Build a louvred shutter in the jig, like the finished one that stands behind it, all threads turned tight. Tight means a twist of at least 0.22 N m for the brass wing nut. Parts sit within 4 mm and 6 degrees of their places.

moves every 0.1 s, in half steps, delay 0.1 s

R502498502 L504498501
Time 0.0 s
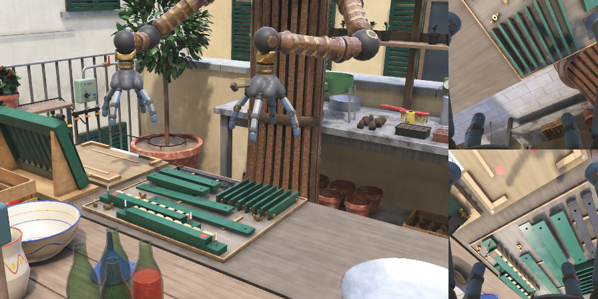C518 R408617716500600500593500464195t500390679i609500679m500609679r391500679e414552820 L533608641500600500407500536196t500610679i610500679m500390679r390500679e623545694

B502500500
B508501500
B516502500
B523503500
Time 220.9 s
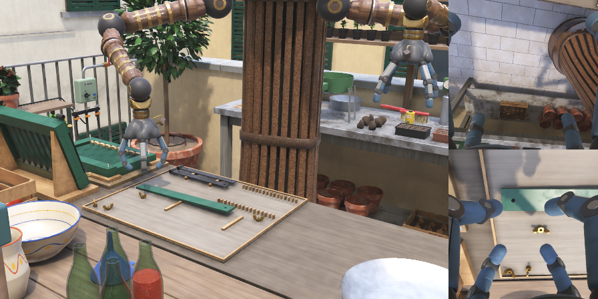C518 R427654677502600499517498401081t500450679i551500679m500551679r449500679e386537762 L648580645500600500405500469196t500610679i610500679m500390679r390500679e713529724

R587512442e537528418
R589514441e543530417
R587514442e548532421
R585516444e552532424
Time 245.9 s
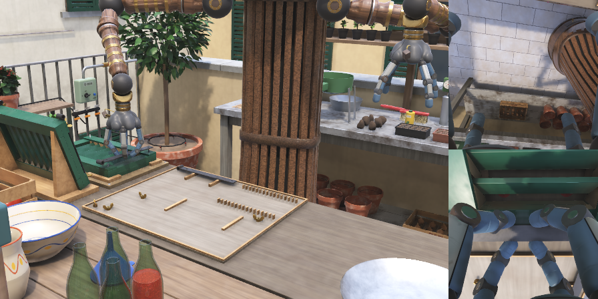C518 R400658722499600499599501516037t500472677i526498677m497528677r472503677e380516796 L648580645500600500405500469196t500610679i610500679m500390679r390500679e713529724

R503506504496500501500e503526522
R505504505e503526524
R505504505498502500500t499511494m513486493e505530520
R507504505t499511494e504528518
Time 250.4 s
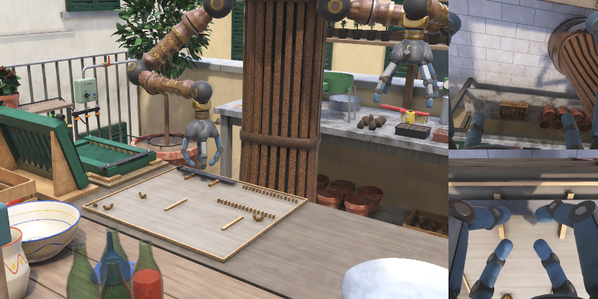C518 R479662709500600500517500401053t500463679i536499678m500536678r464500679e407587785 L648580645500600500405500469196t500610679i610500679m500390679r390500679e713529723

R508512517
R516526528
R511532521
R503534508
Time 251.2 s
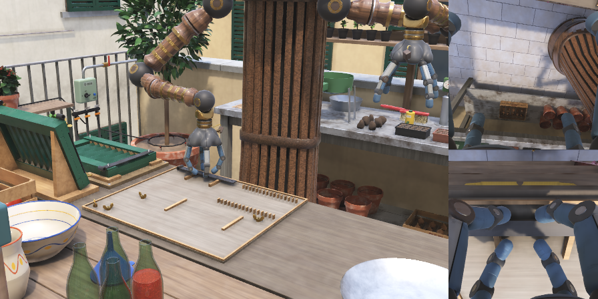C518 R481672713500600500517500401053t500463679i536499678m500536678r464500679e409589787 L648580645500600500405500469196t500610679i610500679m500390679r390500679e713529723

hold
hold
R500500502
hold
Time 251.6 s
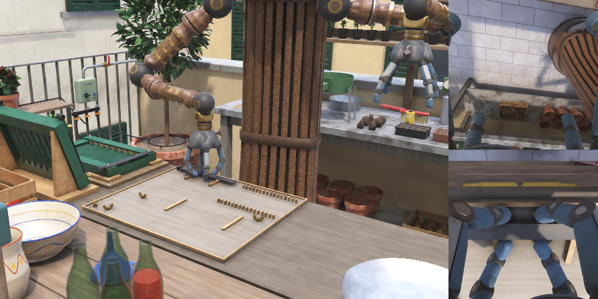C518 R481674713500600500517500401053t500463679i536499678m500536678r464500679e410590787 L648580645500600500405500469196t500610679i610500679m500390679r390500679e713529723

Rt500502500i498501500m500498500r502500500
Rt500504500i496501500m500496500r504500500
hold
Rt500504500i496500500m500496500r505500500
Rt500504500i496500500m500496500r505500500
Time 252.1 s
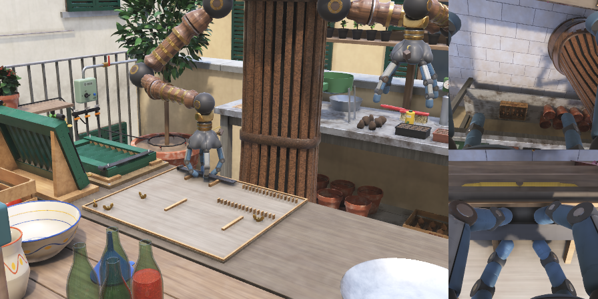C518 R481674713500600500517500401047t500467679i533500678m500533679r467500679e410590787 L648580645500600500405500469196t500610679i610500679m500390679r390500679e713529723

Rt500504500i496500500m500496500r505500500
Rt500502499i496500498m500496498r504500498
Rt500506497i490500495m501489495r511499495
Rt500511494i483501491m501483491r517499491
Rt500512494i483502492m501483492r517498491
R498494502i485503493m502485493
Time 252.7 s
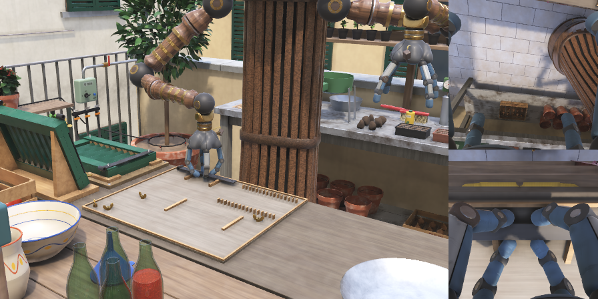C518 R481674713500600500517500401039t500470678i529498677m499529677r471502678e410590787 L648580645500600500405500469196t500610679i610500679m500390679r390500679e713529723

R498478502i487505494m504487494r514495493
R493460505500498500500m505488494r514494493
R466444517500490500500r514493494
R433432527500482500500i487506494m506488494r514492494
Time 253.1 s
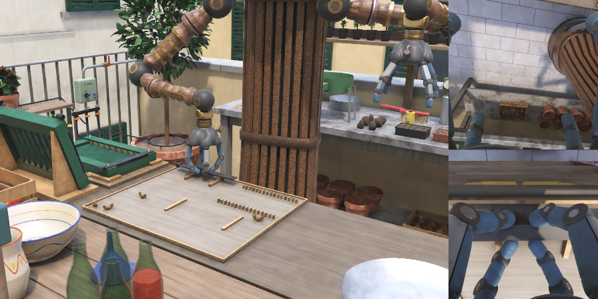C518 R481670713500600500518500402036t500471677i527497677m497527677r473503677e408588787 L648580645500600500405500469196t500610679i610500679m500390679r390500679e713529723

R403444540500474500500
R384466548500468500500
R378474551500466500500i487507494m507488494r514491493
R378474551500466500500
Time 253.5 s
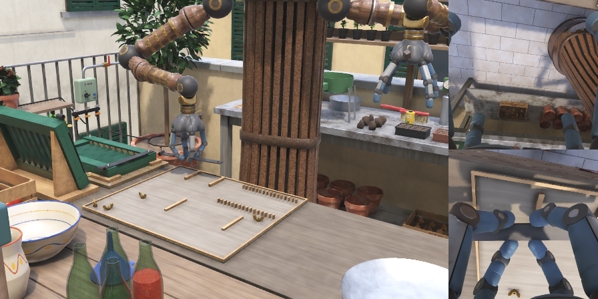C518 R465659719500600500533500406036t500471677i527497677m497527677r473503677e395569799 L648580645500600500405500469196t500610679i610500679m500390679r390500679e713529723

R378474551500466500500i487508494r514490493
R376476551500466500500
R376478550502466500500m508488495r514489493e486396562
R378480551502466500500e493400553
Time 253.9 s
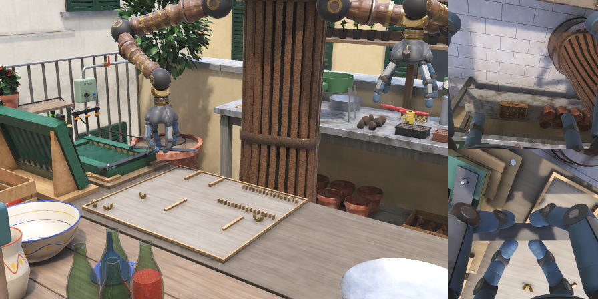C518 R434654732500600499559500420037t500471677i528498677m497527677r473502677e387543816 L648580645500600500405500469196t500610679i610500679m500390679r390500679e713529723

R378482551500466502500
R378484551500466502500i487509494m509487494r514488493
R378486551500464500500
R378488549500464500500
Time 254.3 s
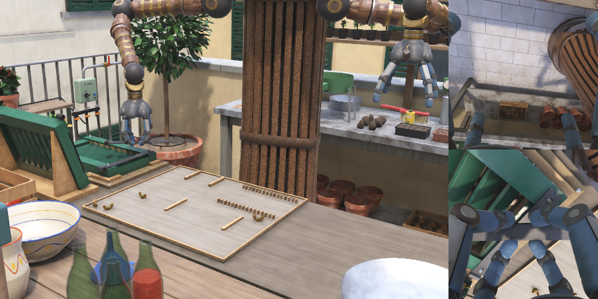C518 R406650743500600500578500438037t500471677i528498677m498527677r473502677e386522827 L648580645500600500405500469196t500610679i610500679m500390679r390500679e713529723

R376492550500466502500
R376494551500466502500i486510493m510488493r514488492
R378498551500464502500
R378500551500464502500e503488508
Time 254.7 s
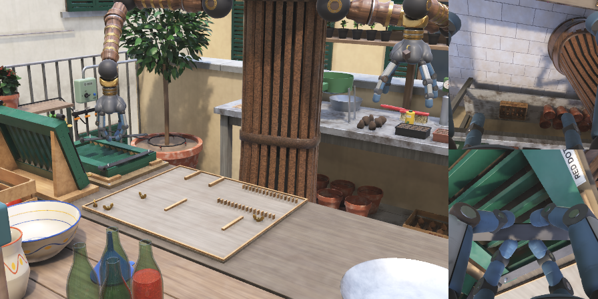C518 R379649754500600500592500461037t500471677i528498677m498527677r473502677e388510832 L647580645500600500405500469196t500610679i610500679m500390679r390500679e713529723

R380502551500464500500e503504508
R378502551500464502500e503516508
R380504551500466502500e501528504
R380500549498466502500i486511493m511488494e497536496
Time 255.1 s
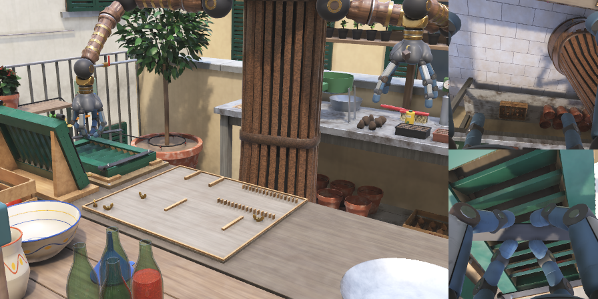C518 R351650765501600500599499487037t500471677i528498677m498527677r473502677e389511834 L647580645500600500405500469196t500610679i610500679m500390679r390500679e713529723

R391510547500468502500e497546490
R406518539501472504500e496550484
R441526524501482504500e495540480
R475532511500490502500e498532484
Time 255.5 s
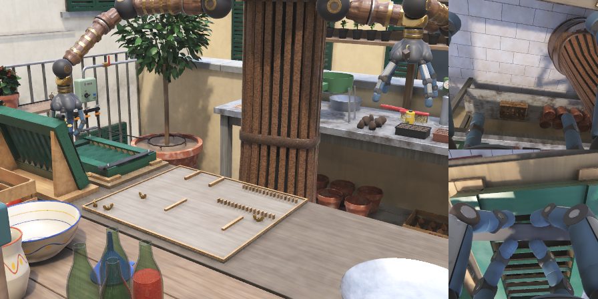C518 R329652774501600500600499509037t500471677i528498677m498528677r473502677e388521832 L647580645500600500405500469196t500610679i610500679m500390679r390500679e713529723

R494518503e499514490
R502502502
hold
R504496501500500502500
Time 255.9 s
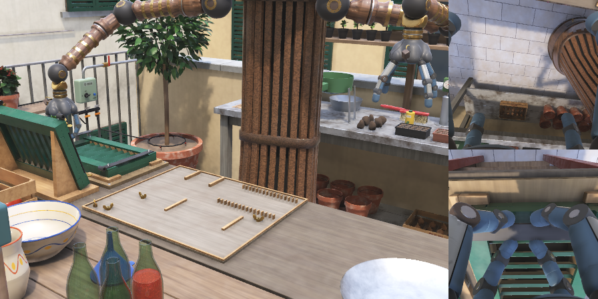C518 R322657776501600500599499515037t500471677i528498677m498528677r473502677e388526830 L647580645500600500405501469196t500610679i610500679m500390679r390500679e713529723

hold
R506504499498498502500
R508508497497498505500
R508508501
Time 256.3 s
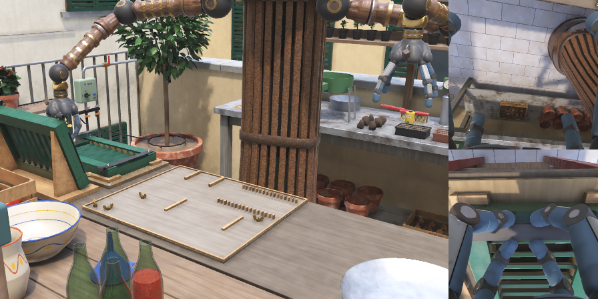C518 R323658776500600500599501516037t500471677i528498677m498528677r473502677e388526831 L647580645500600500405500469196t500610679i610500679m500390679r390500679e713529723

R509504505498502500500
R509504507
R507502505
R504502501
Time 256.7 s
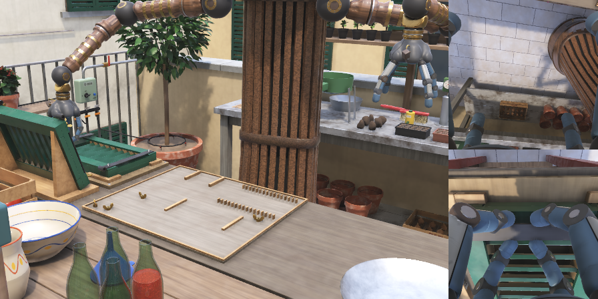C518 R324660777498600498599502515037t500471677i528498677m498528677r473502677e389527832 L647580645500600500405500469196t500610679i610500679m500390679r390500679e713529723

R502502498502498500500t499511494i486512492m512487493r513488493
R501502496
R502502498502498500500
hold
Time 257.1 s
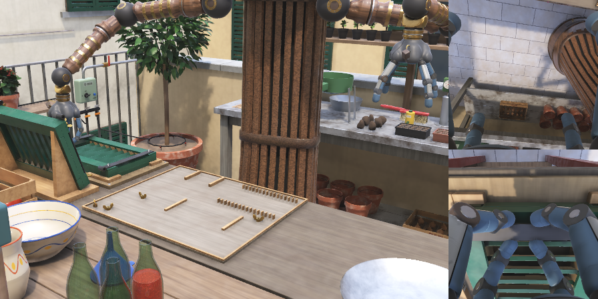C518 R324661776499600499599501516037t500471677i528499677m498528677r472502677e389528831 L647580645500600500405500469196t500610679i610500679m500390679r390500679e713529723

R502500502502500500500
hold
hold
hold
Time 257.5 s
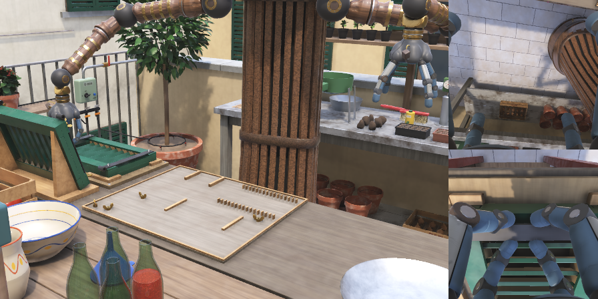C518 R324662776499600500599501517037t500471677i528499677m498528677r472502677e388529830 L647580645500600500405500469196t500610679i610500679m500390679r390500679e713529723

hold
hold
R504494501
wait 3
R502504502t500506498i493504497m504493497r507496497
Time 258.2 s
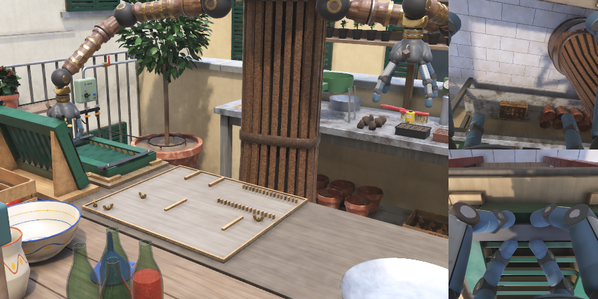C518 R325662776499600500599501517037t500471677i528499677m498528677r472502677e388529830 L647580645500600500405500469196t500610679i610500679m500390679r390500679e713529723

R502508502t500501500i499500500m500499500r501500500
Rt500499500i501500500m500501500r499500500
Rt500498500i502501500m501502500r498499500
R502496500t500498500i502501500m501502500r498499500
Rt500497500i503501500m501503500r497499500
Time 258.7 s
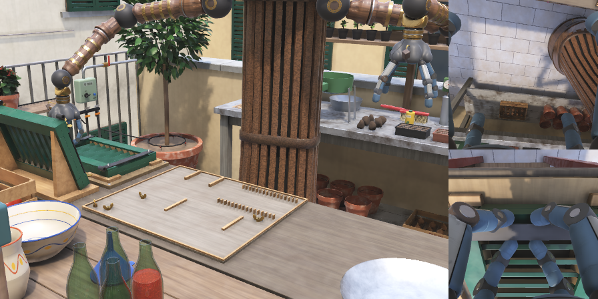C518 R324663776499600500599501517040t500469678i529498677m497529677r471504678e388530830 L647580645500600500405500469196t500610679i610500679m500390679r390500679e713529723

R502494502r498499500
R502490502t500498499
R502474502t500500499i501501500m501502500r498499500
R502460502t500499501i503501501m501503501r497498501e497468505
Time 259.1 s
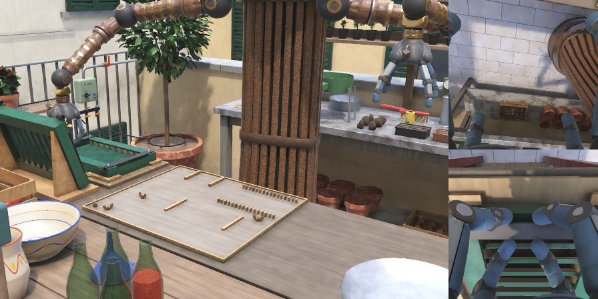C518 R324662776499600500599501517046t500466678i532499677m498532677r468503677e388529830 L647580645500600500405500469196t500610679i610500679m500390679r390500679e713529723

R502452502t500498501i503501501m502503501r496498501
R504456501500500498500i503501501m501503501
R502472502t500498501r497499501
Ri502500501
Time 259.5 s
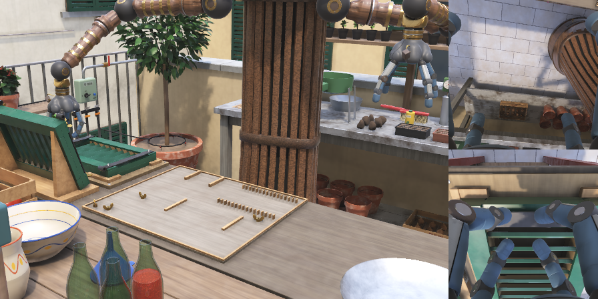C518 R325653776499600500599501517050t500465678i535500678m499535678r465501678e388522832 L647580645500600500405500469196t500610679i610500679m500390679r390500679e713529723

Rm501501501
hold
hold
hold
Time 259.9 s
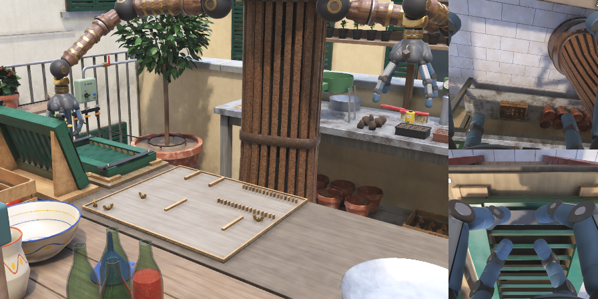C518 R325653776500600500599500517054t500463679i536500679m500536679r464500679e388522832 L647580645500600500405500469196t500610679i610500679m500390679r390500679e713529723

R517496492t500506500i494500500m500494500r506500500
R535494477t500511500i488500500m500488500r511500500
R562494453t500512500i487500500m500487500r512500500e495476491
R586494434t500504499i494500498m500494498r506500498e491466481
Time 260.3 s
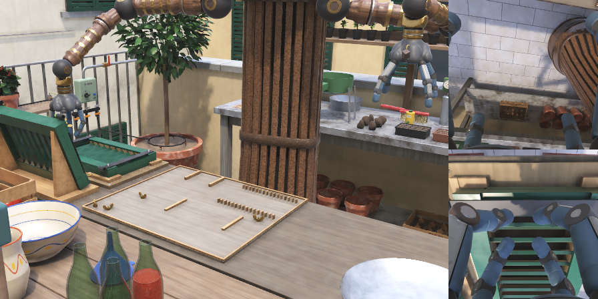C518 R330652772500600500599500516039t500471679i530500680m500530680r470500679e388520833 L647580645500600500405500469196t500610679i610500679m500390679r390500679e713529723

R600494424t500512494i483500491m500483491r517500491e488472473
R604494421t500501499i498500499m500498499r501500499e488476469
R606494421t500508497i488500496m500488496r511500496e487484461
R606494423t500513494i482500490m500482490r518500491e486488456
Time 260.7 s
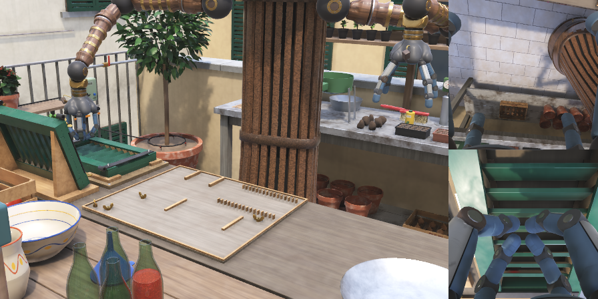C518 R351651755499600501599501517020t500479676i519500675m500518675r481500675e386514827 L647580645500600500405501469196t500610679i610500679m500390679r390500679e713529723

R606496423t500520488i472500481m500472481r528500482e485496450
R604494421t500493504i508500505m500508505r492500505e485504450
R604494421i513501508m500513508r487501508e484510442
R606498421i513501507m499513507r487500507e485516433
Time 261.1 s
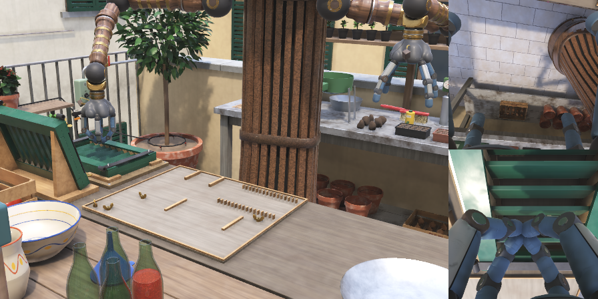C518 R372650739499600500599501517004t500487673i510499672m500510672r490499672e383512817 L647580645500600500405500469196t500610679i610500679m500390679r390500679e713528723

R606496419t500497502m500507503r493500503e488518425
R606496421r498500501e490522425
R604498423e493528420
R604500423e496532414
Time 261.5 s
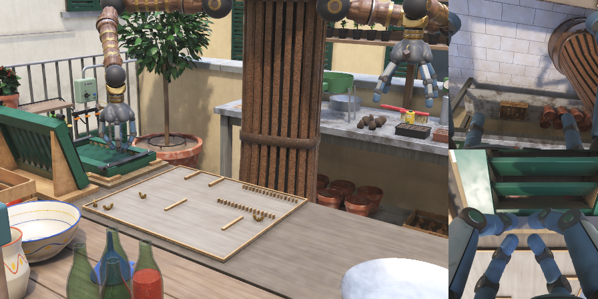C518 R398650719499600501599501517025t500477678i523500679m500522679r477500679e380515802 L648580645500600500405500469196t500610679i610500679m500390679r390500679e713529723

R604498421e501534405
R604500421e506536400
R604502421e512538397
R604504423e518538397
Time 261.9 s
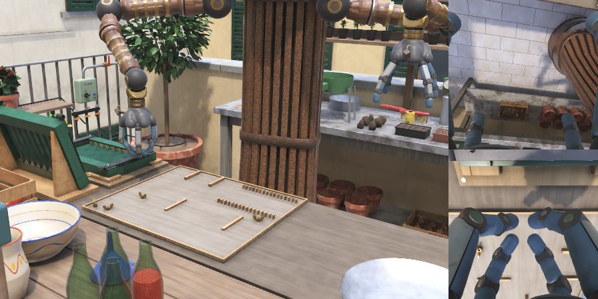C518 R418650703499600500599500517025t500477679i523500679m500522679r477500679e380522781 L648580645500600500405500469196t500610679i610500679m500390679r390500679e713529723

R604504421e526540393
R602504421e534542392
R602504423e540538394
R602506423e548536392
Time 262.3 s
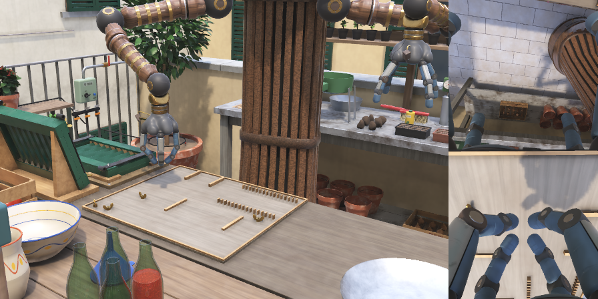C518 R444651683500600501599500517025t500477679i523500679m500522679r477500679e386531757 L648580645500600500405500469196t500610679i610500679m500390679r390500679e713529724

R604506421e556536393
R602508423e562532396
R602508421
R602508421
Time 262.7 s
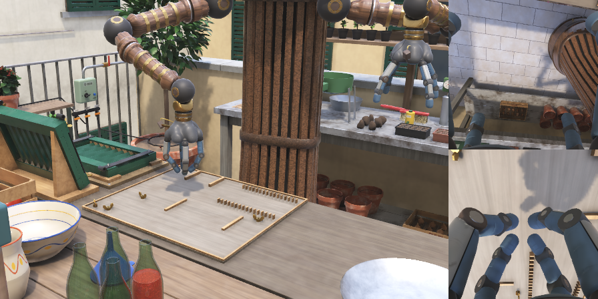C518 R468653664499600501599500517025t500477679i523500679m500522679r477500679e398538733 L648580645500600500405500469196t500610679i610500679m500390679r390500679e713529724

R602510423e582530410
R602510423e589524413
R602510423e594522418
R600510424e599522426
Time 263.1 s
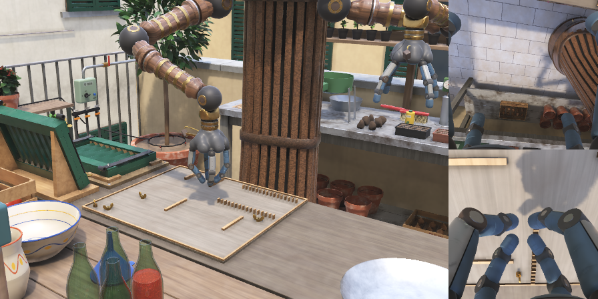C518 R491656646500600501599500517025t500477679i523500679m500522679r477500679e417545713 L648580645500600500405500469196t500610679i610500679m500390679r390500679e713529724

R600510424e606522431
R600510422e612518436
R602512421e623516441
R600510422e628514448
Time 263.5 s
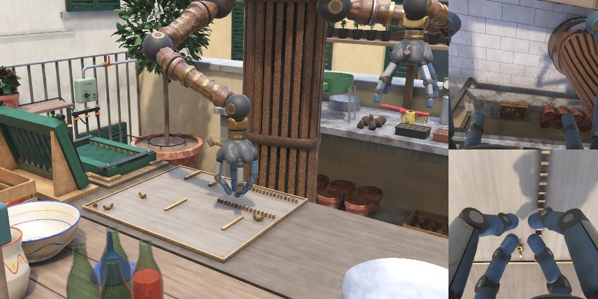C518 R514658628500600502599500517025t500477679i523500679m500522679r477500679e440549697 L648580645500600500405500469196t500610679i610500679m500390679r390500679e713529724

R597510424e633514457
R588514433e631514468
R560518453
R531518474
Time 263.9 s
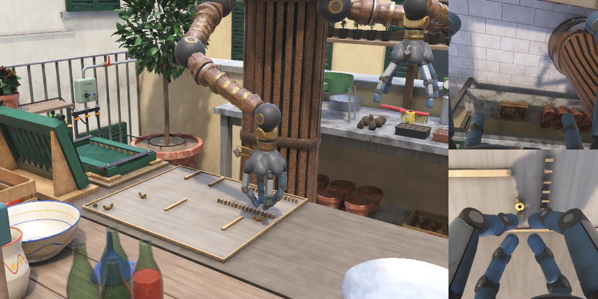C518 R535662613500600502599500517025t500478679i523500679m500522679r477500679e470552687 L648580645500600500405500469196t500610679i610500679m500390679r390500679e713529724

R509510489
hold
hold
hold
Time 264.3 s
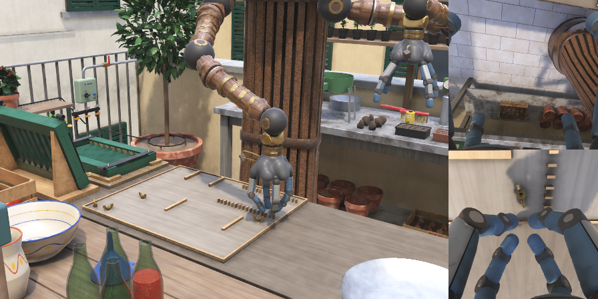C518 R537664610500600501599500517025t500478679i523500679m500522679r477500679e477554686 L648580645500600500405500469196t500610679i610500679m500390679r390500679e713529723

hold
hold
R498498502
R496498503
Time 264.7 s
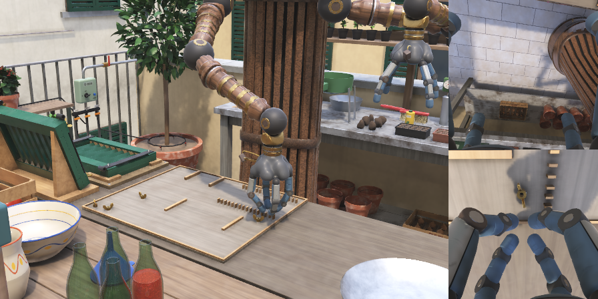C518 R538664610500600500599500517025t500478679i523500679m500522679r477500679e477554686 L648580645500600500405500469196t500610679i610500679m500390679r390500679e713529724

hold
hold
R499498504
hold
R491500509500496500500
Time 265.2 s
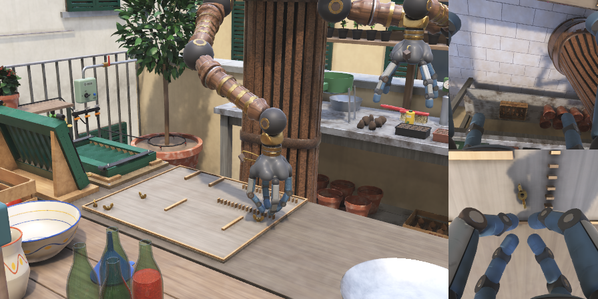C518 R537664610500600500599500517025t500478679i523500679m500522679r477500679e477554686 L648580645500600500405500469196t500610679i610500679m500390679r390500679e713529724

R476506519500488498500
R463510525500484498500
R459512526500482500500
R470516520498486500500
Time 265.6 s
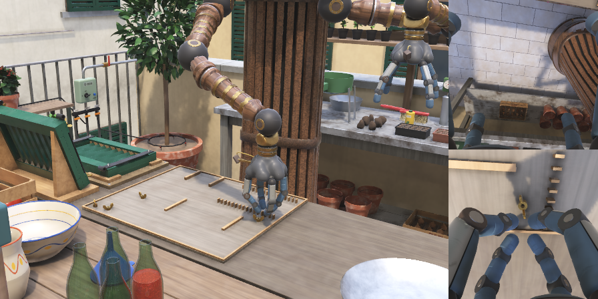C518 R533666613500600500597500524025t500478679i523500679m500522679r477500679e470555688 L648580645500600500405500469196t500610679i610500679m500390679r390500679e713529724

R488524512e505510503
R497528505e524514499
R500526502e526514498
R501520504500500500500
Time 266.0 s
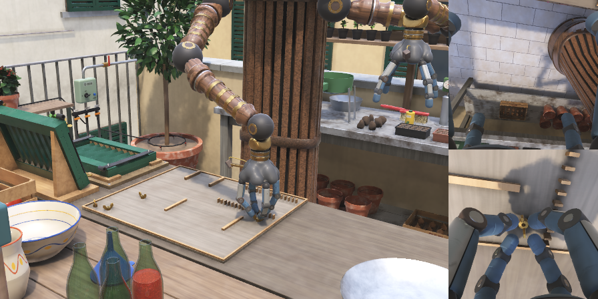C518 R529671615500600499595500530025t500478679i523500679m500522679r477500679e468557689 L648580645500600500405500469196t500610679i610500679m500390679r390500679e713528724

R498512502
R498506502
hold
hold
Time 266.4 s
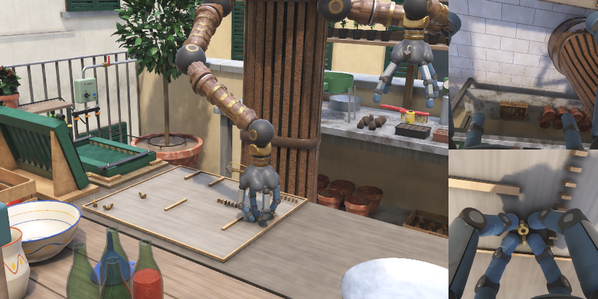C518 R529675615500600500595500530025t500478679i523500679m500522679r477500679e470559690 L648580645500600500405500469196t500610679i610500679m500390679r390500679e713529724

hold
Rt500502500i498500500m500498500r503500500
Rt500504500i496500500m500495500r505500500
Rt500504500
Rt500504500i495500500m500495500r506500499
